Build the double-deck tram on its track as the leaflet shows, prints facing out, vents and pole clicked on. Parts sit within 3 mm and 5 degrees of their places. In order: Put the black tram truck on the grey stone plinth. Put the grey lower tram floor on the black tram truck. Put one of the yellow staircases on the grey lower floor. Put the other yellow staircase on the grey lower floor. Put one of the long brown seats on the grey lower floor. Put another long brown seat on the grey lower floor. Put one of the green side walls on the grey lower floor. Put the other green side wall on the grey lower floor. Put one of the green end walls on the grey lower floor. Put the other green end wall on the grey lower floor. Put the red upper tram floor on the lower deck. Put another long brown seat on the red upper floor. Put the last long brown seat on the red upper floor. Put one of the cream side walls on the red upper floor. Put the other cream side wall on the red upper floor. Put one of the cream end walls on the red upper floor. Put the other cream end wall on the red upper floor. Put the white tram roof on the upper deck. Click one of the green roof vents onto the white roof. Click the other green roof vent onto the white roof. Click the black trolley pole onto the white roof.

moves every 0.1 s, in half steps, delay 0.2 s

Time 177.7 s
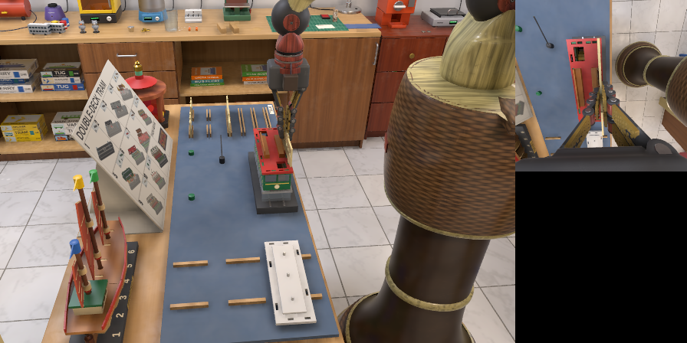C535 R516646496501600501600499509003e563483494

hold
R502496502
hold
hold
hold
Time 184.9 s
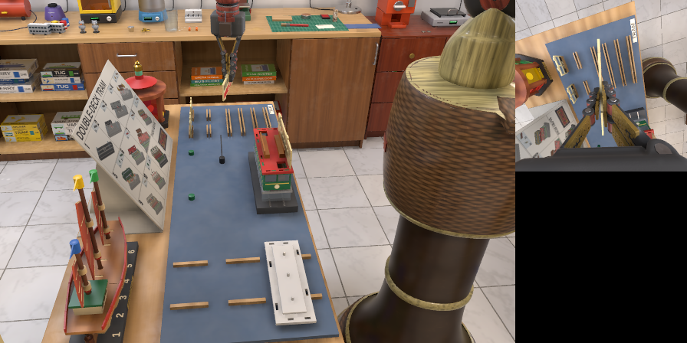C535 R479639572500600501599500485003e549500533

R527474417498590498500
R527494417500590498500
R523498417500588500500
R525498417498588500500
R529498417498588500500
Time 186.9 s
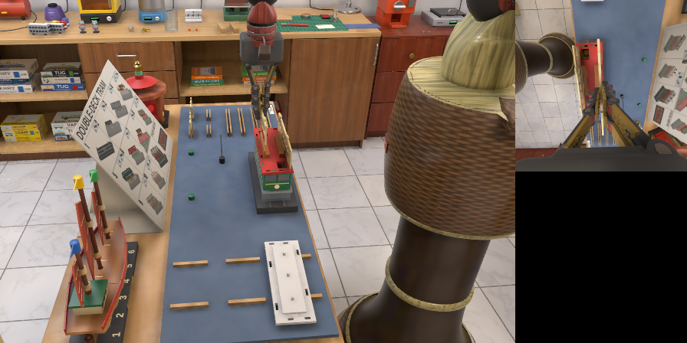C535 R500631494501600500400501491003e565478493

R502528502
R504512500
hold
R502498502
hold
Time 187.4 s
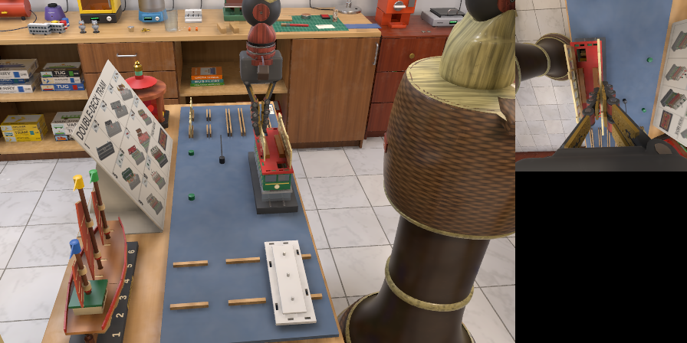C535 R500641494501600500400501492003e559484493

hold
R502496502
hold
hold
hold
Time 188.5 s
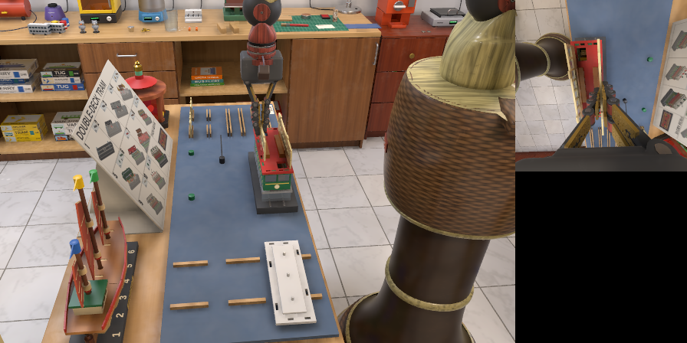C535 R500641494501600500400501492003e559484493

R500504502
R500512502
R502518502
R502518502
R504516502
R504512500
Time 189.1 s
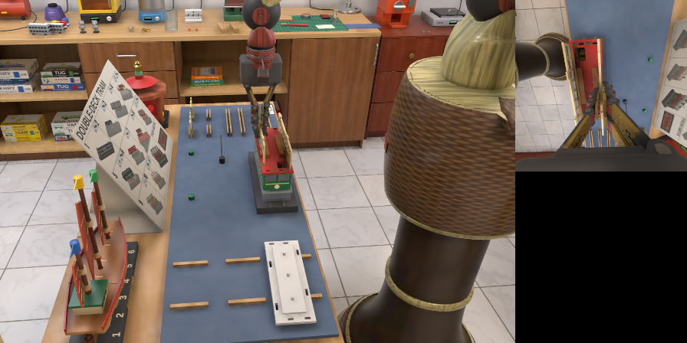C535 R500643494501600500400501492003e557486493

R504508500
R504506502
hold
hold
hold
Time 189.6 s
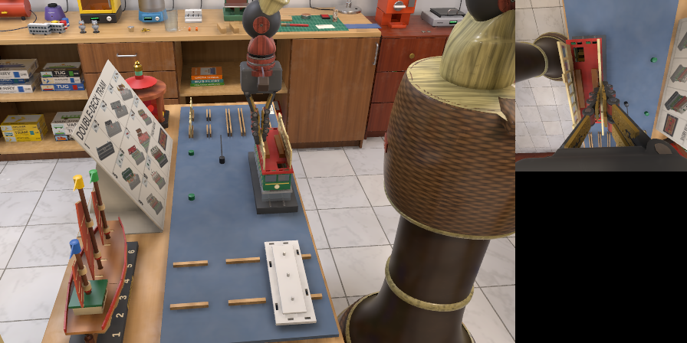C535 R500647494501600500400501492003e555488493

hold
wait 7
R502500502500500500510
R502500502500500500508
hold
hold
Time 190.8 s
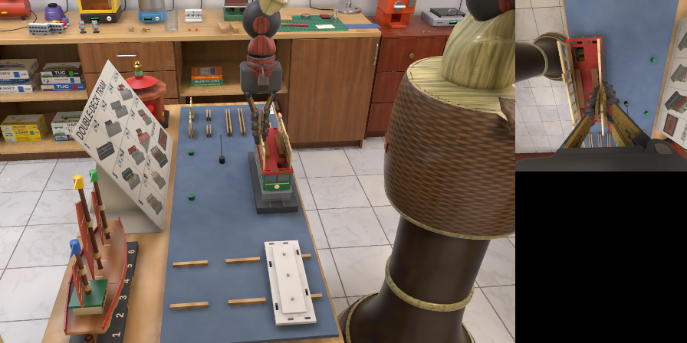C535 R500647494501600500400501492003e555488493

hold
hold
R504488502
R504472502
R502456502
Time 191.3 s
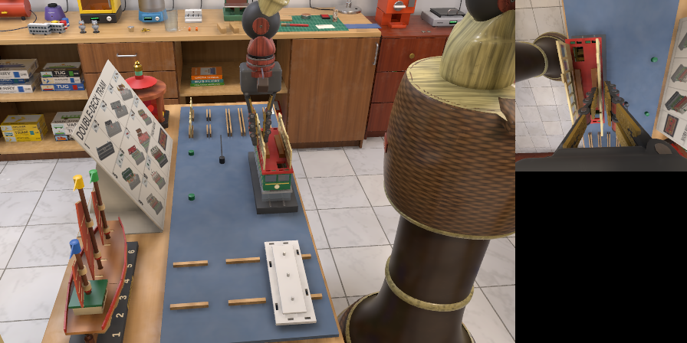C535 R500647494501600500400501492014e555488493

R502448502
R500454506500500500504
R493474514
R479492531
R458500556
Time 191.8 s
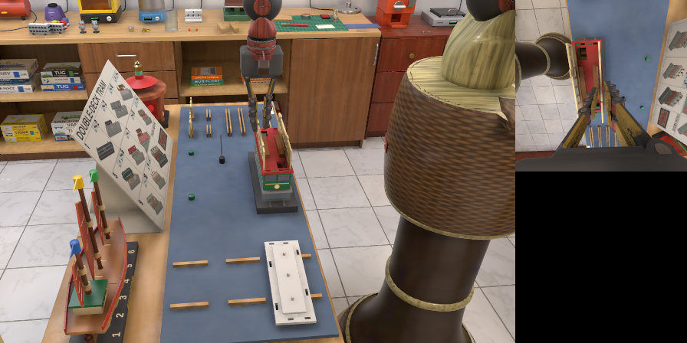C535 R500638495500600500400500492014e560482493

R439498580
R428498599
R424496607
R422496609
R422502607
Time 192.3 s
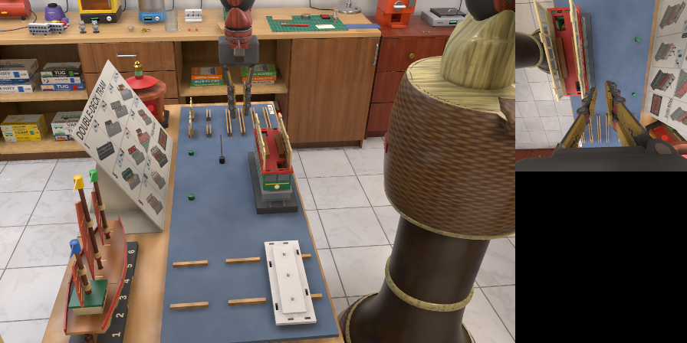C535 R485637514501600499400501492018e554487502

R420518607
R420540607
R420564607
R424578601
R432582591
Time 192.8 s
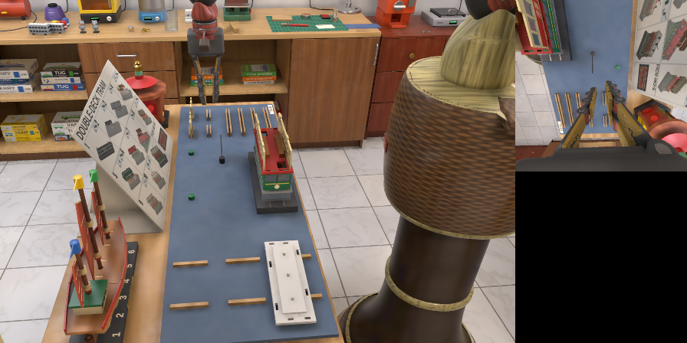C535 R464644542501600499400501492018e540502517

R449570572
R470546545
R485520521
R496504504
hold
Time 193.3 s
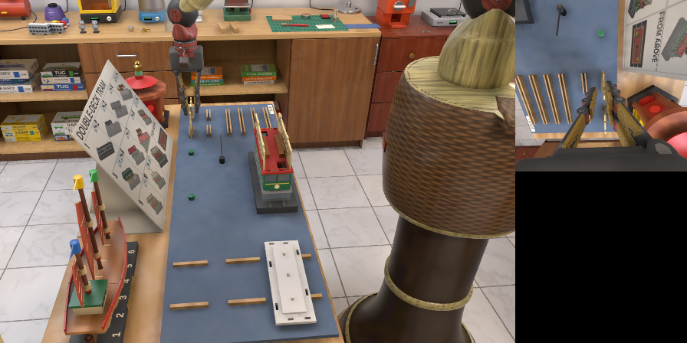C535 R450661562502600499400502492018e529528530

hold
hold
hold
hold
R500496496
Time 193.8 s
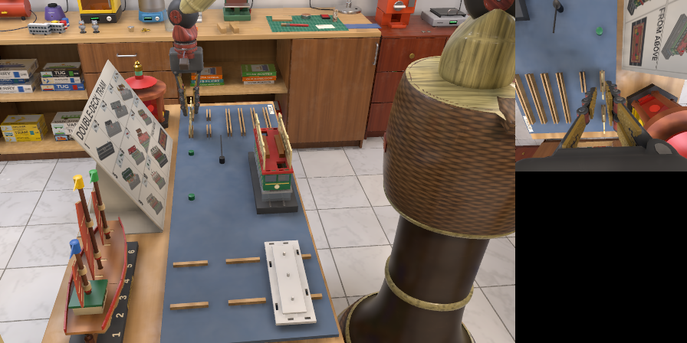C535 R449662562501600500400501492018e528530530

hold
hold
hold
hold
hold
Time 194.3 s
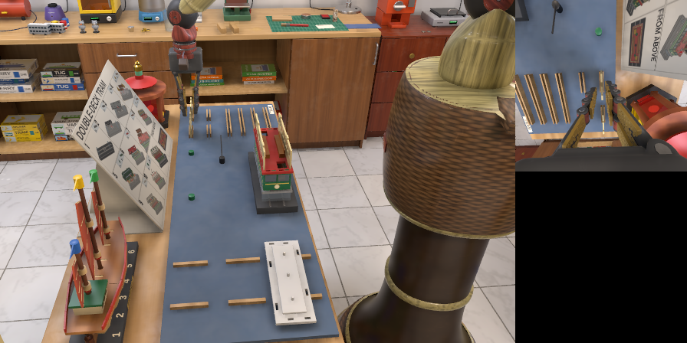C535 R449662562500600500400500492018e528530530

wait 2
R502506496
R502516496
R502532496
R500540498
R502534498
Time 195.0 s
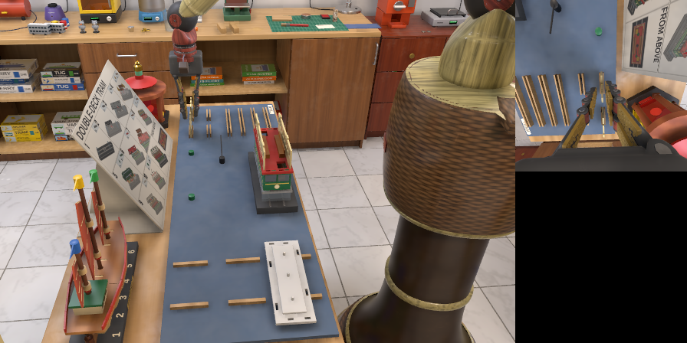C535 R449665562501600500400501492018e527531530

R502520500500500500482
R502506500
hold
hold
hold
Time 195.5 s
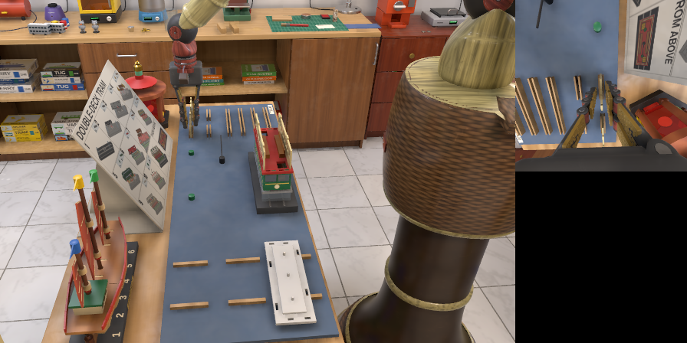C535 R449672562501600499400501492018e526537531

hold
hold
hold
hold
hold
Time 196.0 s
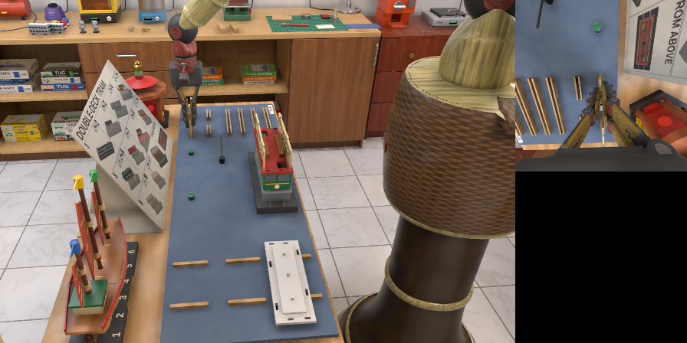C535 R449672562501600499400501492003e526537531

hold
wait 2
R504496498
hold
hold
R504480500
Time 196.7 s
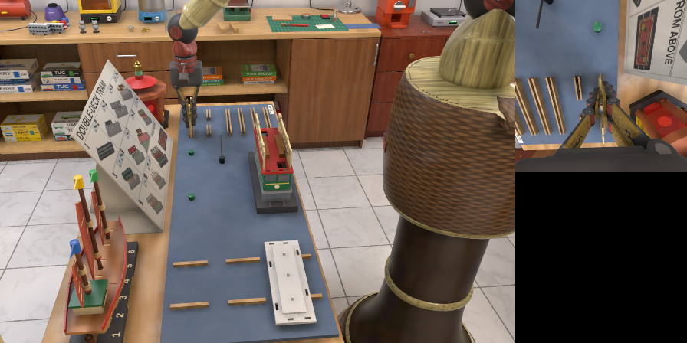C535 R449672562501600500400501492003e526537531

R504458500
R504428500
R506406498
R512394494500494500500
R523394485500482500500
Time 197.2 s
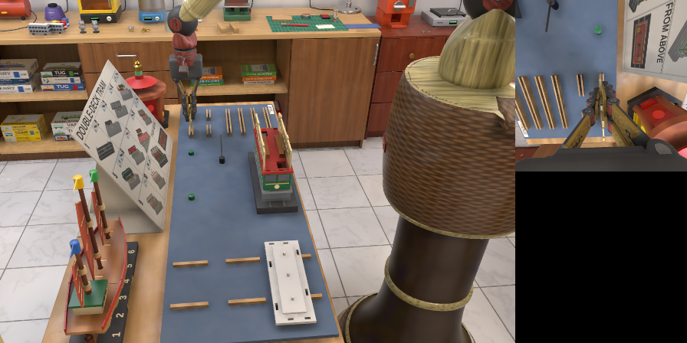C535 R449665562501600500400500492003e528531530

R547396468500462498500
R572396451500444498500
R594396436500430498500
R605400428498420498500
R611412424498414496500
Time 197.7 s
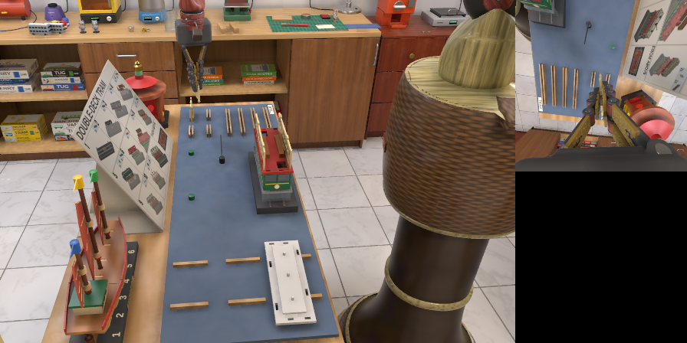C535 R458638556500600500406500467003e539506524

R611428424500412496500
R611456424500412496500
R611484426500412496500
R603506430498420496500
R588518440498430498500
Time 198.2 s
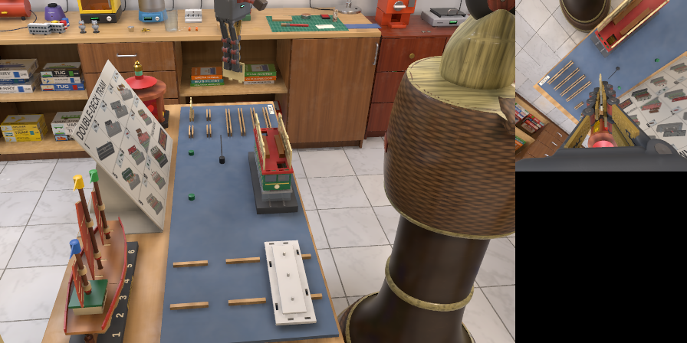C535 R486617536499600501455500411003e562479511

R562542457498450498500
R537566477500470498500
R518580491
R506578498
R502556500
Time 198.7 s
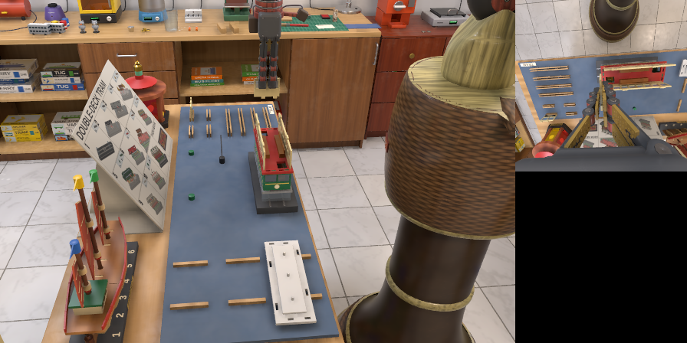C535 R505624522500600500506500400003e570476505

R506534500
R506512500
R506504500
hold
hold
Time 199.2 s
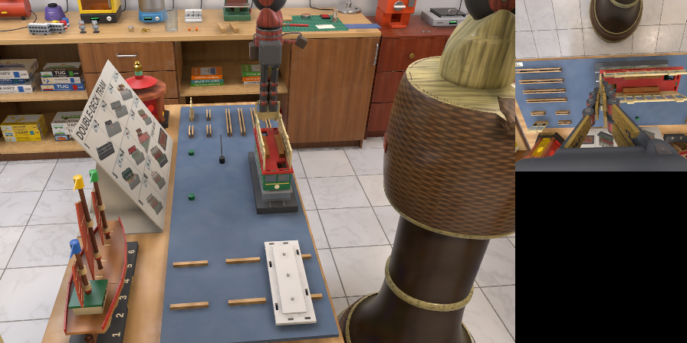C535 R506640521501600500509500400003e562483507

hold
hold
hold
hold
hold
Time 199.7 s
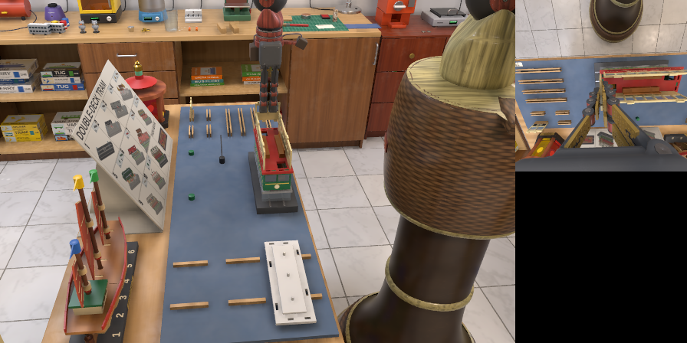C535 R506640521501600500508500400003e562483507

R502498502
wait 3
R502504500
R502512498
R502520494
R502518494
R504516496
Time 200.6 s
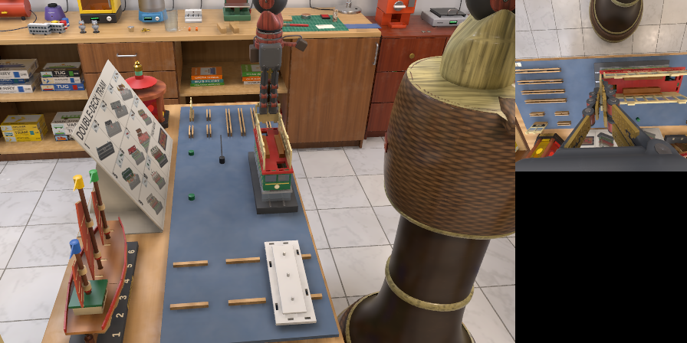C535 R506642521501600500508500400003e561484507

R504512500
R502508502
R502506502
hold
hold
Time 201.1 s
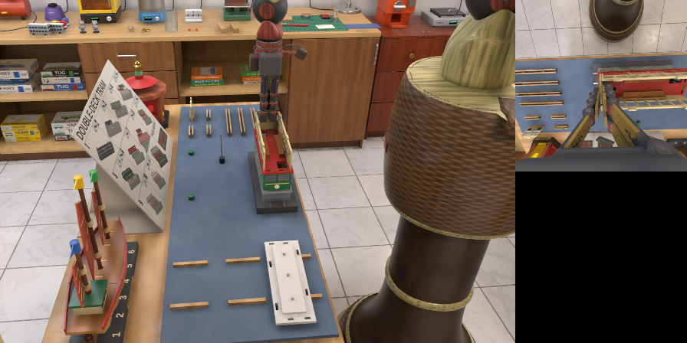C535 R506647520501600500508500400003e558487507

R502498502
hold
hold
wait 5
R502496502500500500510
R502496502500500500508
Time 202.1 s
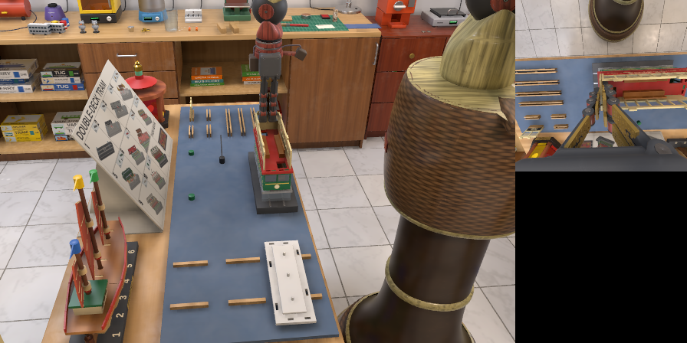C535 R506647520501600500509500400003e558487507

hold
hold
hold
hold
R504494500
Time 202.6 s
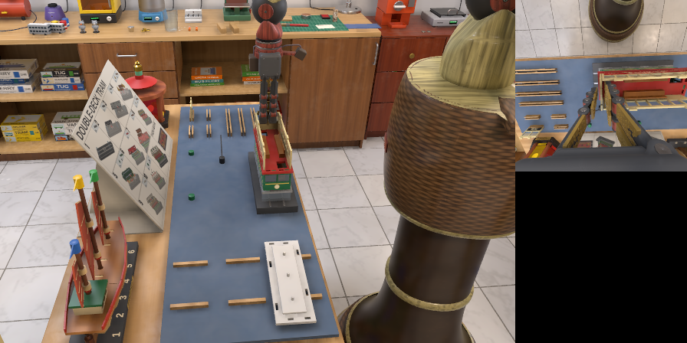C535 R506647521501600500509500400015e558487507

R504482500
R504466502
R502452502
R500450504500498500500
R494468510500494500500
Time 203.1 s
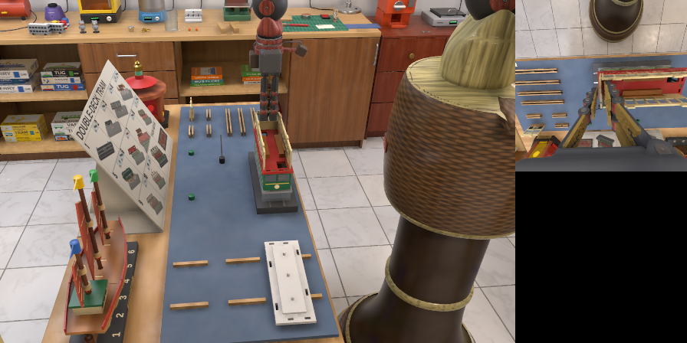C535 R506645520501600500509500400014e560485507

R483488523500486500504
R462498546500472500500
R443498568500456500500
R429498587500444500500
R418498599500438500500
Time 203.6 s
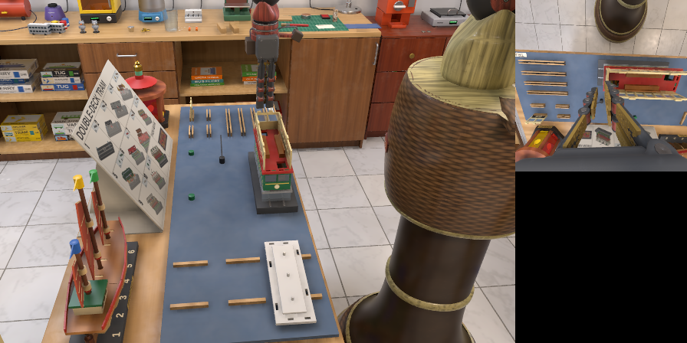C535 R503637524501600500516500401014e561483509

R416496601500434500500
R416496601500434500500
R414496602502434502500
R414500600502434502500
R414512598502434502500
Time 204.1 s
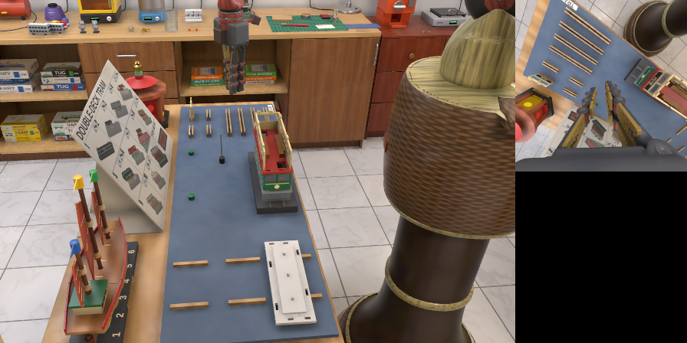C535 R482637548502600499565498424018e549495522

R416530597500434502500
R423552589500440502500
R431566581502446504500
R441572564502454504500
R454574552502464504500
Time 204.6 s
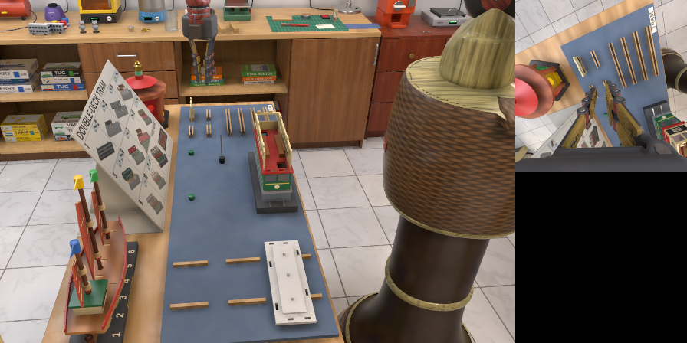C535 R457644577502600499598497479018e536518537

R471562529502476504500
R488540510502488504500
R496512500
hold
R504496496
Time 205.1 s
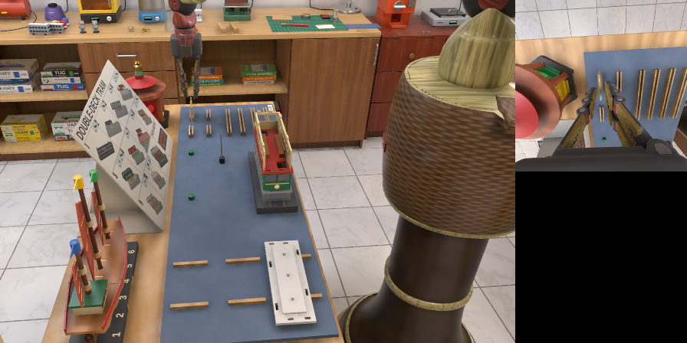C535 R446661590501600499600499507018e529543544

hold
hold
hold
R500496496
R500494494
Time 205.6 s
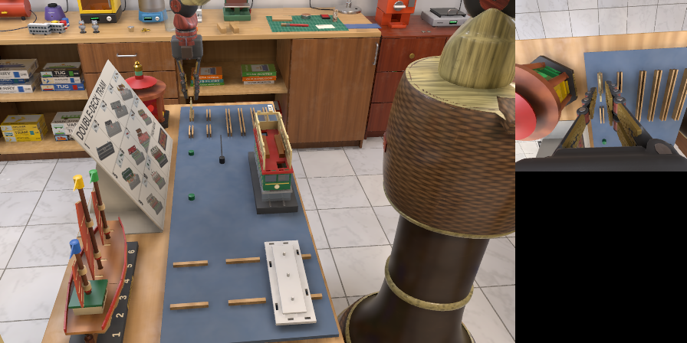C535 R447662590500600500600500507018e529543544

R502494494
hold
hold
R502504498
R504514498
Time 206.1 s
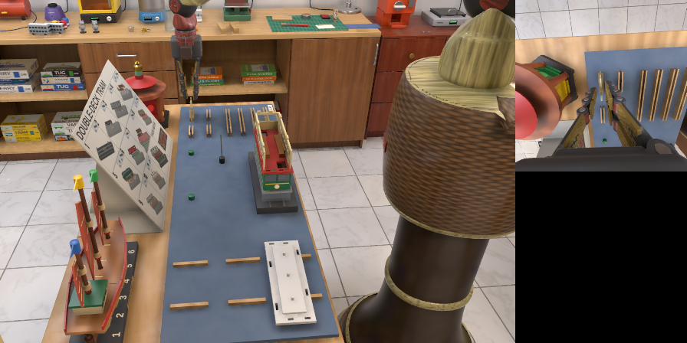C535 R446662589500600500600500507018e529543544

R504532498
R504542498
R504536496
R502518498502500500482
R502504498
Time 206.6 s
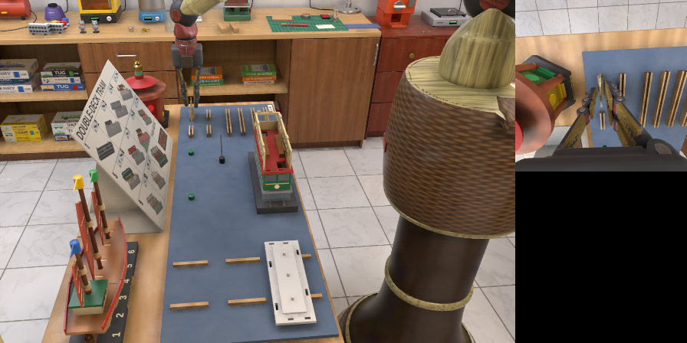C535 R446670589501600500600499507018e528549544

hold
R504498496
hold
hold
hold
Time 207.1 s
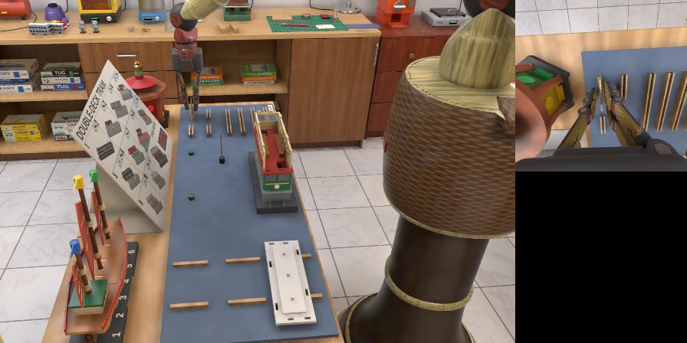C535 R446672590501600500600499507011e527551544

hold
hold
hold
hold
R506494496
